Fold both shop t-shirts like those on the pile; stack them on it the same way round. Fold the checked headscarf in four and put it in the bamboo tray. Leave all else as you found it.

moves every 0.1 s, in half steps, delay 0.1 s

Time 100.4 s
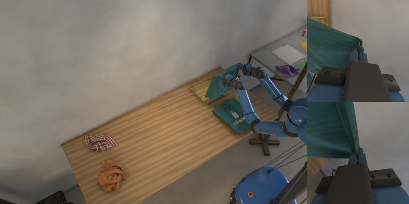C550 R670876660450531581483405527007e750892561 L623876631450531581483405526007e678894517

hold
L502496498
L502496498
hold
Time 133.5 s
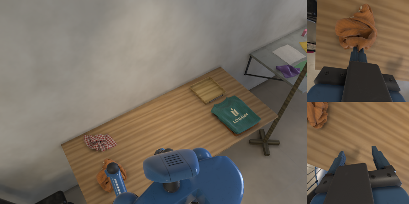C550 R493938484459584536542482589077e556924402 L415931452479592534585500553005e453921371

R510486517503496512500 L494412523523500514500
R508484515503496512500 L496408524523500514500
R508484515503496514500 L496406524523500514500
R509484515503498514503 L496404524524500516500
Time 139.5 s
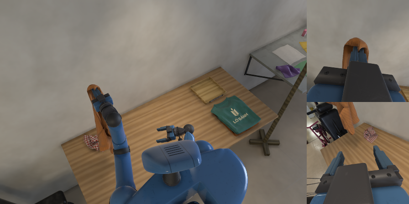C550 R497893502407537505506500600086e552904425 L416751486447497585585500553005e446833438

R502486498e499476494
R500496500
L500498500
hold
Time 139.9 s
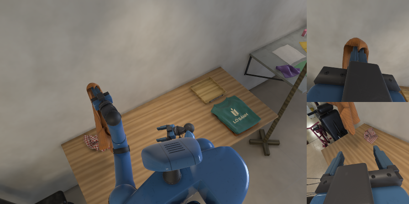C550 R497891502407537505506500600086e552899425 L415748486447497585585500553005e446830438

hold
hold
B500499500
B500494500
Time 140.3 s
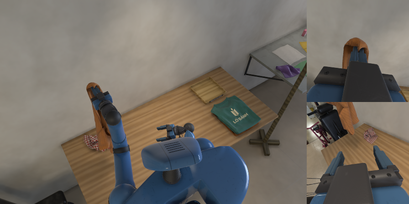C550 R497891502407537505506500600086e553899425 L415748486447497585585500553005e446830438

B500486500
B500478500
L513498507500500502500 B500470499
B500463499
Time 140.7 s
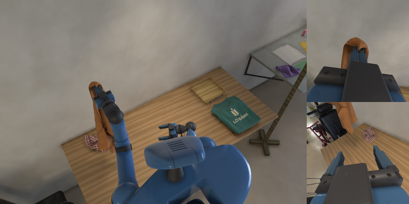C550 R502890505408538505506500600086e557899428 L420748489447497585585499553005e451830441

B500458500
B500454500
B500450499
L500498498 B500448499
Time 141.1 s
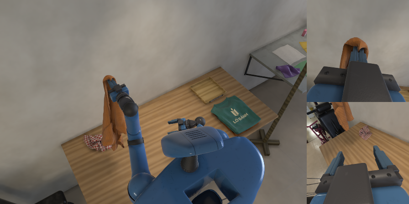C550 R520891516407537505506500600086e573899437 L438748500448497585585500552005e466830451

B499446500
B499446500
B500446499
B500448499
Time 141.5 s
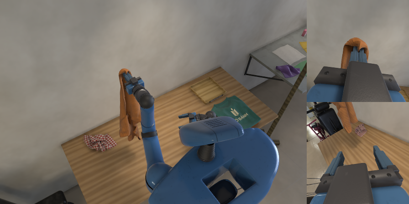C550 R540891528407537506506500600086e593899450 L459748513448497585585500552005e486830463

B500451499
B500456499
B500461500
B500467500
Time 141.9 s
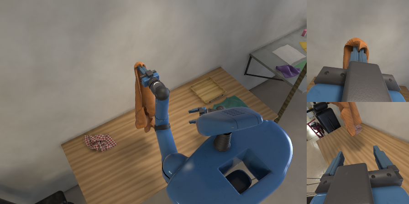C550 R559891540407537506506500600086e611899461 L478748525448497585585500552005e505830475

B500474500
B500481500
B500489500
hold
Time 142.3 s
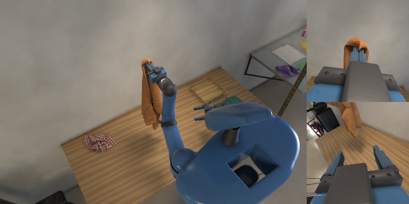C550 R568891546407537506506500600086e622899468 L487748531448497585585500552005e516830482

hold
hold
hold
hold
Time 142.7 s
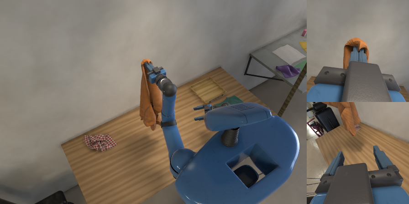C550 R567891545407538506506500600086e622899468 L485748530448497585585500552005e516830482

hold
hold
hold
hold
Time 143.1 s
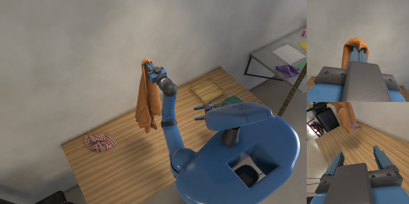C550 R568891545407537506506500600086e622899468 L486748530448497585585500552005e516830482

hold
hold
hold
hold
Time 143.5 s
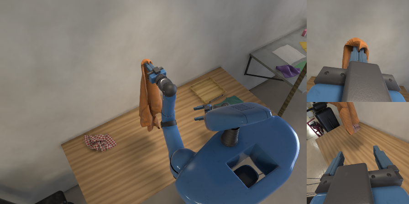C550 R567891545407537506506500600086e622899468 L485748530448497585585500552005e516830482

hold
hold
hold
hold
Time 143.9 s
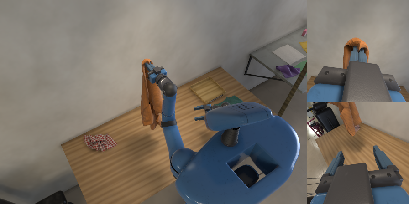C550 R568891545407537506506500600086e622899468 L486748530448497585585500552005e516830482

hold
hold
hold
hold
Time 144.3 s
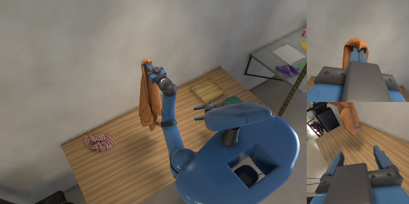C550 R567891545407537506506500600086e622899468 L486748530448497585585500552005e516830482

hold
hold
hold
hold
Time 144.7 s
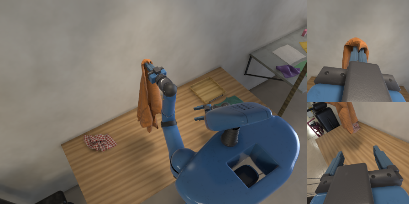C550 R568891545407537506506500600086e622899468 L486748530448497585585500552005e516830482

hold
hold
hold
hold
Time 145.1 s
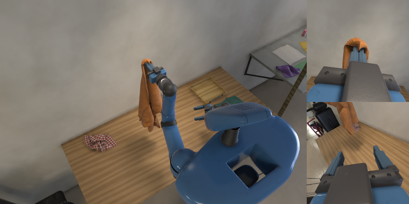C550 R568891545407537506506500600086e622899468 L486748530448497585585500552005e516830482

hold
hold
hold
hold
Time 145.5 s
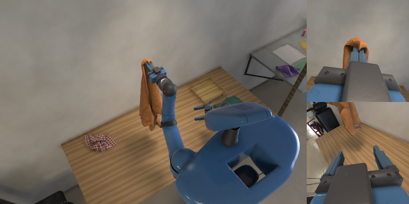C550 R568891545407537506506500600086e622899468 L486748530448497585585500552005e516830482

hold
hold
hold
hold
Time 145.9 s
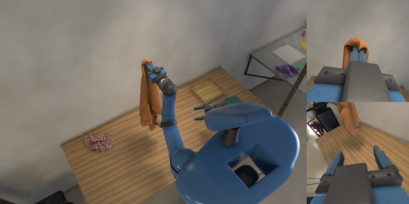C550 R568891545407537506506500600086e622899468 L486748530448497585585500552005e516830482

hold
hold
hold
hold
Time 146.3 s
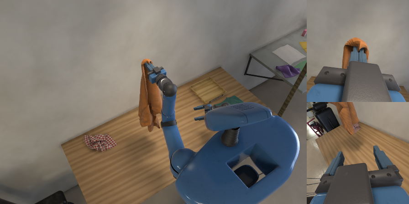C550 R568891545407537506506500600086e622899468 L486748530448497585585500552005e516830482

hold
hold
hold
hold
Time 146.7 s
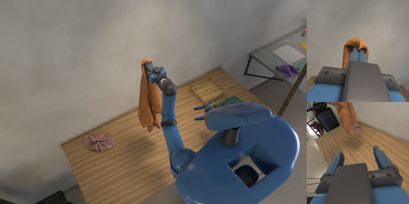C550 R568891545407537506506500600086e622899468 L486748530448497585585500552005e516830482

hold
hold
hold
hold
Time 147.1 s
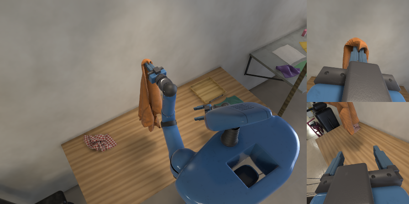C550 R568891545407537506506500600086e622899468 L486748530448497585585500552005e516830482

hold
hold
hold
hold
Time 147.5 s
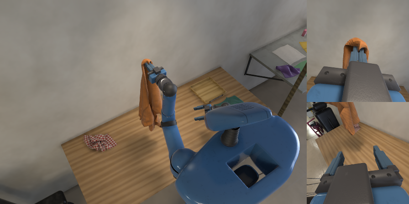C550 R568891545407537506506500600086e622899468 L486748530448497585585500552005e516830482

hold
hold
hold
hold
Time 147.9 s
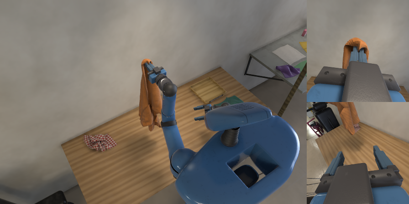C550 R568891545407537506506500600086e622899468 L486748530448497585585500552005e516830482

hold
hold
hold
hold
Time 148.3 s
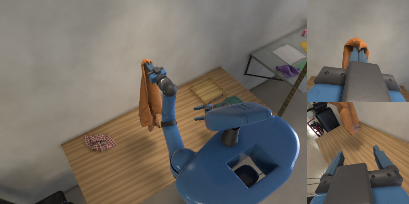C550 R568891545407537506506500600086e622899468 L486748530448497585585500552005e516830482

hold
hold
hold
R497496494 L498498498500496500500
R495492490500502502500 L496498498500494500500
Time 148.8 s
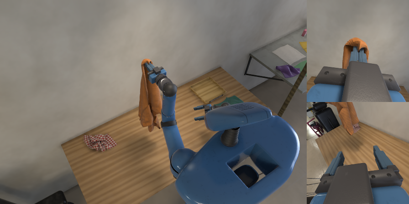C550 R567890545407537506506500600086e622899468 L486748530447497585585500553005e516830482

R493490487500504504500 L496498496500492500500
R492490485500504504500 L494500497502492500500
R492490483500502504500 L494500497502490500500
R490486481502504504500 L492500497500488500500
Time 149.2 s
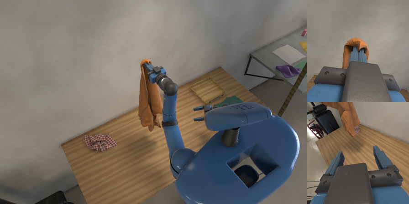C550 R566889542407535508509500600086e622899465 L484748530443497582582500557005e518830482

R488486479503504506500 L490498497500486500500
R486484477501504506500 L487498495500484500500
R486482475501506506500 L487498495500482500500
R485480471501506508500 L487498495500482500500
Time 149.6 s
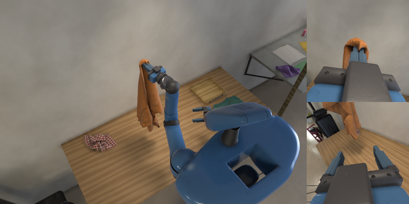C550 R563885537406531512513499599086e622900457 L481748529433497574574500567005e521830482

R483480469501506508500 L485498495502482502500
R483478469503508508500 L485498495502480502500
R483478467503508508500 L485500495500478500500
R483478467501506508500 L485500495500480500500
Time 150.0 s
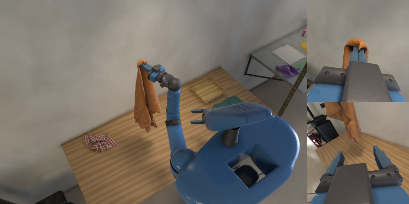C550 R559881531405526517518499598086e623900451 L478748529424496565565500576005e523830483

R483480469501506508500 L483498496500480500500
R483480473503506508500 L485498495500482500500
R484482475503504508500 L487500495500482500500
R486484475501504506500 L488500497502484500500
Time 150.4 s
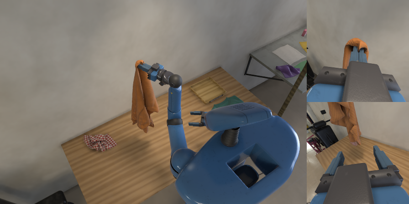C550 R555876524405520522523499597086e625900441 L475748528415497552552500585005e526829483

R490484477501504506500 L490498497502486500500
R490486481501504506500 L492498497500488500500
R490488483500504504500 L494500497500488502500
R492490485500504504500 L494500497500490502500
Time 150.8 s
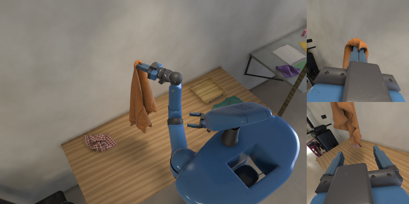C550 R553874520405517525526500597086e626899436 L473748527411497545545499589005e526828483

R495490486 L494498497500492500500
R493492489500502502500 L494498499500492500500
hold
R500498498
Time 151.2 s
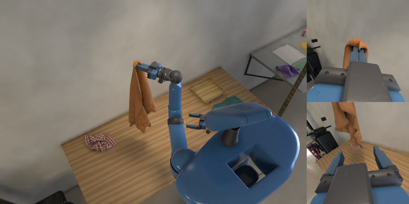C550 R551872518405515527528500596086e628898433 L471748527408496539539500592005e526828483

L500498498
hold
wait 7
R490510505500498500497
R481520512500496500495
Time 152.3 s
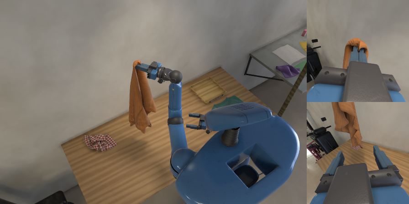C550 R551872518405515527528500596086e628898433 L471748527408496539539500592005e526828483

R476528518500494498500
R470532523500492496500
R462540526500490496500
R457548530500488496494
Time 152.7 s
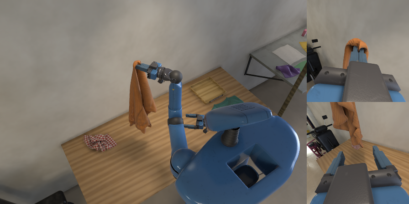C550 R546877521404516523523500597081e627899439 L471748527408496539539500592005e526828483

R453554533500486496500
R449558535499486494496
R447560537499486494500
R445560537499486494497
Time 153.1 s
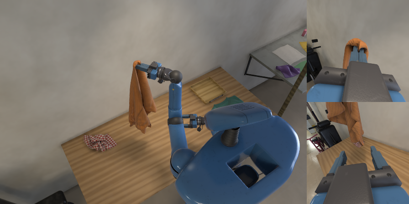C550 R535889529403519513513500599071e623900451 L471748527408496539539500592005e526828483

R449556535500486496500
R455550532500488496500
R464542528500490496500
R470534521500492496497
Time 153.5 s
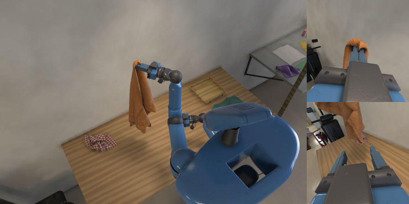C550 R524902537402522502502500600068e616899464 L471748527408496539539500592005e526828483

R475528516500494496500
R481522514502496496500
R489512507
R496502502500500500500
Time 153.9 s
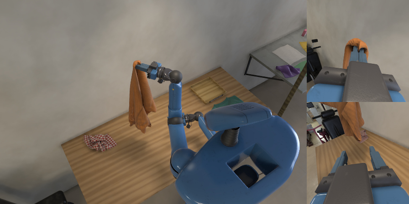C550 R518909541403524497497500600065e612897472 L471748527408496539539500592005e526828483

hold
R502500498
R500500498
R490502499
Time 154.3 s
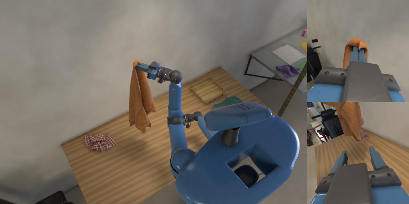C550 R517909541403524497497500600065e611897472 L471748527408496539539500592005e526828483

R476506500
R466510499
R458510500500500502497
R448514499
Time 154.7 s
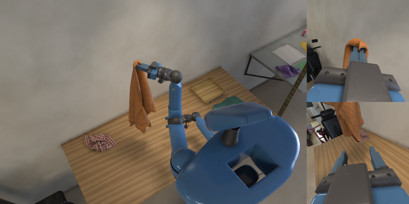C550 R513911541403524497497500600065e609897474 L471748527408496539539500592005e526828483

R442516500
R436518498500500502500
R432518499
R434518500
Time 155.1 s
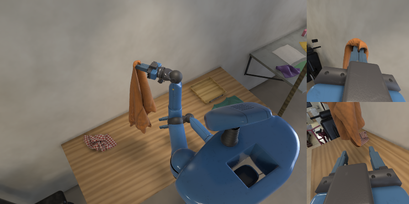C550 R500914541403523497497500600062e603894478 L471748527408496539539500592005e526828483

R438516500500500502500
R446514499
R456512498500500500497
R464510499500500500500
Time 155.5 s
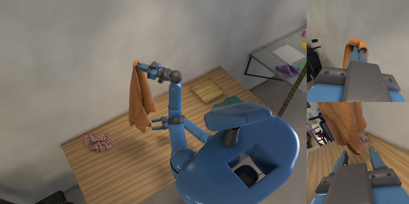C550 R486918541402521497496500600062e594889484 L471748527408496539539500592005e526828483

R474508501
R486504499
hold
hold
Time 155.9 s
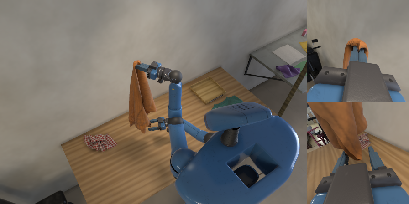C550 R480920541402521496496500600059e589886487 L471748527408496539539500592005e526828483

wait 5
R502498500
hold
hold
hold
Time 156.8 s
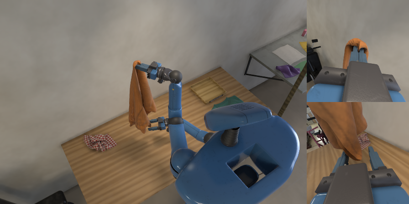C550 R480920541402521497496500600059e590886487 L471748527408496539539500592005e526828483

R500498498500500500460
R500498498500500500460
R500500500500500500460
hold
R500498500500500500460
R500498498500500500461
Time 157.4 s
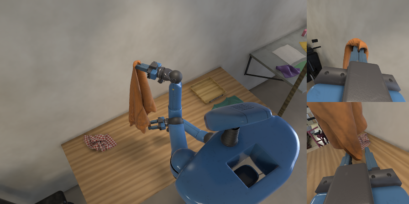C550 R480920541402521497496500600032e589886487 L471748527408496539539500592005e526828483

hold
hold
hold
hold
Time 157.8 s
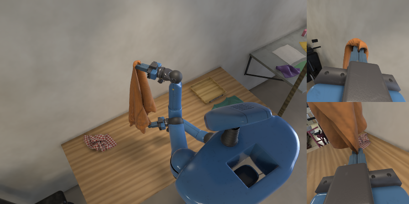C550 R480920541402521497496500600005e589886487 L471748527408496539539500592005e526828483

hold
hold
hold
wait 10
R506488503500502502500 L495512494500502500500
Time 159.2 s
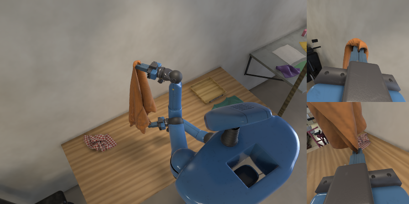C550 R480920541402521497496500600003e589886487 L471748527408496539539500592005e526828483

R513476507500506502500 L489524489500506498500
R515472509500508500500 L487528485500506498500
R513472507500506500500 L487526485498506498500
R513468507500506502500 L485528485498506498500
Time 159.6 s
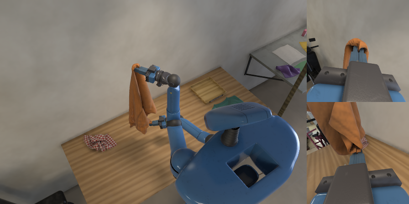C550 R482915543402521501501500600003e592888485 L469753525410498543543500590005e524832482

R515468509500508502500 L485530485500506498500
R517466508500508502500 L487534485500508498500
R517464510500508502500 L485534485498508498500
R517464510500508502500 L485536485498508498500
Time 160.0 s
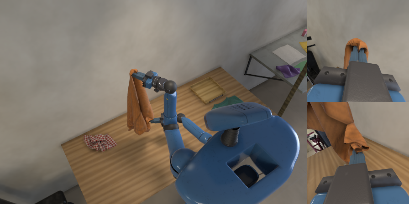C550 R485908545402520506506500600003e595891482 L466761522412499548548500588005e520839480

R517460510502510502500 L484538483498508498500
R519458510502510502500 L484542481498510498500
R519454510500510502500 L482544482500510498500
R519450510500512502500 L482548482500510498500
